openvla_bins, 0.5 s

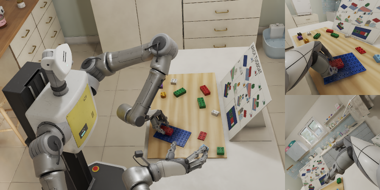R 168 189 1166, 52 -52 68, 84 16 -52, 104, tips 9 -10 133, 25 112 135, 7 113 135, -11 113 131. L 109 164 1548, 56 75 34, -48 63 -61, 13, tips 15 -31 134, 17 -72 135, 7 -48 68, -11 -47 61. Camera 1216, -11 -73 -68

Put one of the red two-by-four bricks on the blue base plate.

128 127 128 128 128 128 255 128 128 128 128 128 128 128 128 128 128 128 128 128 130 128 128 128 128 1 128 128 128 128 128 128 128 128 128 128 128 128
